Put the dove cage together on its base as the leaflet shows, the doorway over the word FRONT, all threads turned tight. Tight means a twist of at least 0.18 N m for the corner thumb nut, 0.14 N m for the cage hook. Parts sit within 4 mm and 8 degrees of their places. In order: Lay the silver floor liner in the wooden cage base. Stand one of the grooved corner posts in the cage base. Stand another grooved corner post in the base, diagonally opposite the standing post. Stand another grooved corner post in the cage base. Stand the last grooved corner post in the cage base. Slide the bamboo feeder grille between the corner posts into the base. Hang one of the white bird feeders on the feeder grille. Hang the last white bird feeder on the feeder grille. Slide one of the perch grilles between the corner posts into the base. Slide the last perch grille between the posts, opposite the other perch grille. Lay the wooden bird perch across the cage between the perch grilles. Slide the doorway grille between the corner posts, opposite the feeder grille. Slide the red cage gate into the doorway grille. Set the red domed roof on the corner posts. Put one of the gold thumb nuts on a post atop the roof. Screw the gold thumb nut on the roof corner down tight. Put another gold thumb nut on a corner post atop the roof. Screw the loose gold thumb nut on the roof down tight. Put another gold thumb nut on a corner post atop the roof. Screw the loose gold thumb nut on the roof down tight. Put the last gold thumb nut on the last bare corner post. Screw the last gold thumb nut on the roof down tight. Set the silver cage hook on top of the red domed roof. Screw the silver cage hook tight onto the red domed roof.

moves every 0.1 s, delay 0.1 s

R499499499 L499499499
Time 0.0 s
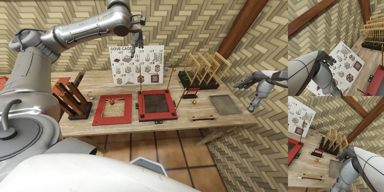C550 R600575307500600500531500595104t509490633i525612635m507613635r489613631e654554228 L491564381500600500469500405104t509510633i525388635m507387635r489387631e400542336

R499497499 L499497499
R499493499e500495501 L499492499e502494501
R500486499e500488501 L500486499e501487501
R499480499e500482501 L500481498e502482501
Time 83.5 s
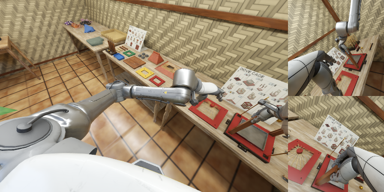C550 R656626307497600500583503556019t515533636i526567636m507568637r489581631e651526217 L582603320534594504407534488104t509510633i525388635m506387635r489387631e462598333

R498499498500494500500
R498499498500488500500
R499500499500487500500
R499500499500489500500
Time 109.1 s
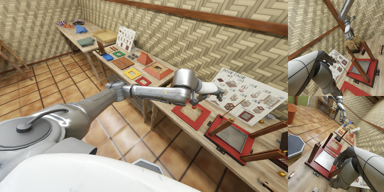C550 R689612269503600498431503573044t514521634i525581635m507581635r489581631e647524201 L582603320534594504407534488104t509510633i525388635m506387635r489387631e459598334

B527440499
B527440499
B528440498
B528440498
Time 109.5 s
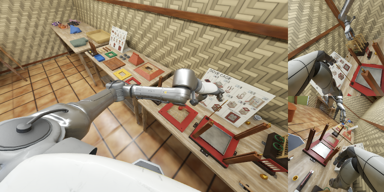C550 R689612269503600498431503573044t514521634i525581635m507581635r489581631e649524201 L582603320534594504407534488104t509510633i525388635m506387635r489387631e461598334

B527440499
B526442499
B525445499
B524449498
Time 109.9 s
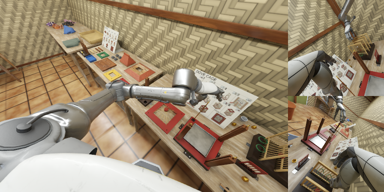C550 R689612269503600498431503573044t514521634i525581635m507581635r489581631e649524201 L582603320534594504407534488104t509510633i525388635m506387635r489387631e460598334

B522453499
B520457499
B517462499
B515468499
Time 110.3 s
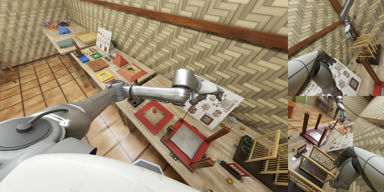C550 R688612269503600498431503573044t514521634i525581635m507581635r489581631e647524200 L582603320534594504407534488104t509510633i525388635m506387635r489387631e458598334

B512473500
B509479500
B506486500
B504493499
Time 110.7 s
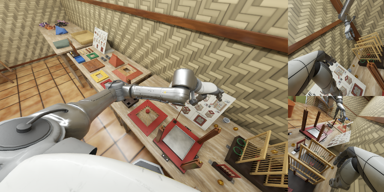C550 R688612269503600498431503573044t514521634i525581635m507581635r489581631e647524200 L581603320534594504407534488104t509510633i525388635m506387635r489387631e459598334

hold
hold
hold
hold
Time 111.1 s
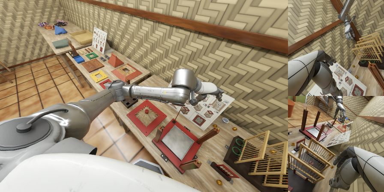C550 R689611269503600498431503573044t514521634i525581635m507581635r489581631e650524200 L582603320534594504407534488104t509510633i525388635m506387635r489387631e461598334

hold
hold
hold
hold
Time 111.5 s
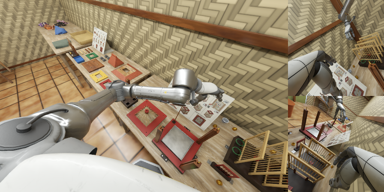C550 R689612269503600498431503573044t514521634i525581635m507581635r489581631e649524201 L582603320534594504407534488104t509510633i525388635m506387635r489387631e461598334

R488497496501500501500 L489499505500499501500t500498500i500502500m500502500r500502500
R478495493503499503500 L479500512499497501500t501495501i500505501m500505500r500505500
R467493490504498504500 L469500518499495502500t501492500i500508500m500508500r500508500
R459492488505498505500 L461501522499494503500t501491500i500509500m500510500r500510500
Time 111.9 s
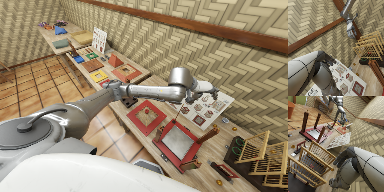C550 R683611267500600501431500572044t514521634i525581635m506581635r489581631e648523197 L576603324533594504407533485099t509506634i525392636m506391635r489391631e457598335

R454492487506499506500 L456501525498494504500t502490500i500510500m500511500r500510500
R453492486506499507500 L455501527498493504500t502490500i500510500m500511500r500511500
R453492486506498508500 L456502528498493504500t502490500i500510500m500511500r500511500
R452492486507498508500 L456502528498493504500t502490500i500510500m500510500r500511500
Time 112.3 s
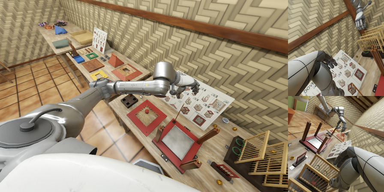C550 R664608263492599509430488570044t514521634i525581635m507581635r489581631e644521183 L558604335527596505407528475072t511493634i525405636m506405635r489404631e441596336

R452492486507498508500 L456501528499493504500t502489500i500510500m500510500r500510500
R452492486506498508500e487500476 L455501528499493504500t500499500i500501500m500501500r500505500
R454493487506498507500e488502478 L455501528498493504500t500492500i500504500m500503500r500505500
R459493488505498506500e489505480 L455502527498493504500t500501500i500502500r500501500
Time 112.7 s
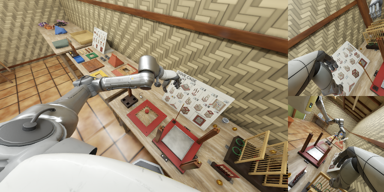C550 R643605257482597518429474566044t514521634i525581635m507581635r489581631e637519170 L539605348522597505409522465055t513485634i525413636m506413635r489415631e423592335

R469494491504498505500e491508482 L456501527499493504500t500497500i500505500m500505500r500503500
R478496493503499504500e494510487 L456501528499493504500t500498500i500502500m500501500
R488498496e498506495 L456501528498493504500t501484498i500508499m500503499
Re501502501 L455502528498493504500t500500501i500502500m500501500
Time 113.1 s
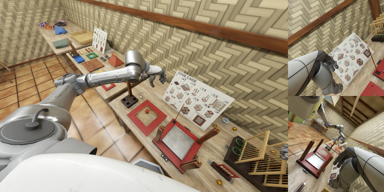C550 R631603254476594523430467563044t514521634i525581635m507581635r489581631e632522162 L520606360516599505412516455047t513480634i525418636m506417635r489418631e407586332

R498499500500499501500 L455502528499493504500t500501500i500501500
L455502528499493504500i500497500m500501500
R499499499500500500500 L456501527498493504500t500501500m500501500
L455501527498493504500i500499500
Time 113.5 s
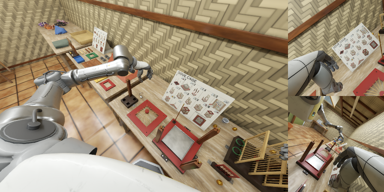C550 R631603254474594523430466563044t514521634i525581635m507581635r489581631e632522161 L500607373510599503417510446043t514478634i525420635m506419635r489418631e394579327

L456501527499493504500
L456502528499493504500
L455502528499493504500
L457503527499493504500
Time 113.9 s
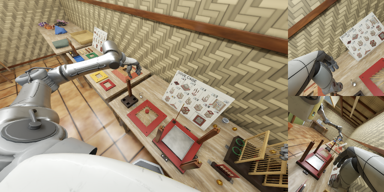C550 R631603254475594523430466563044t514521634i525581635m507581635r489581631e632522161 L481608385504600502422504437044t514479634i525419635m506419635r489418631e385572323

L465510521499494503500
L476517514499496502500e496501496
L488521507e499504498
L496520501e501507499
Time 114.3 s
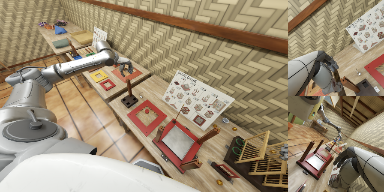C550 R631603254475594523430466563044t514521634i525581635m507581635r489581631e633522161 L468614394501600500427500431043t514479634i525419635m506419635r489418631e381570320

L500512499e501507499
Le501503500
hold
hold
L499499499
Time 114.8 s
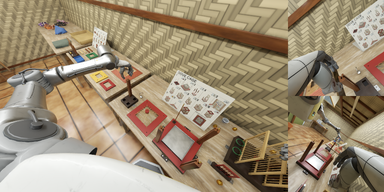C550 R631603254475594523430466563044t514521634i525581635m507581635r489581631e632522161 L467618394500600500427500431043t514479634i525419635m506419635r489418631e381572319

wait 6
R500500499
hold
hold
hold
L500507498
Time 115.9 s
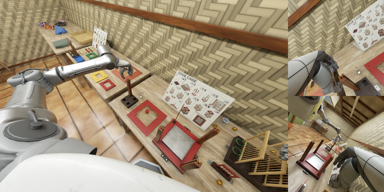C550 R631603254475594523430466563044t514521634i525581635m507581635r489581631e633522161 L467618394500600500427500431043t514479634i525419635m506419635r489418631e381572319

L500515498501499500500
L499519498
L499519499
L500517499
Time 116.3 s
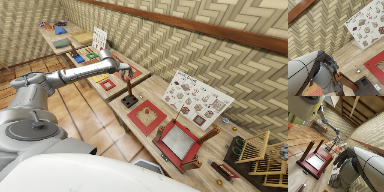C550 R631603254475594523430466563044t514521634i525581635m507581635r489581631e633522161 L468625393500600501428501431043t514479634i525419635m506419635r489418631e382575319

L500513499
L499506499
hold
hold
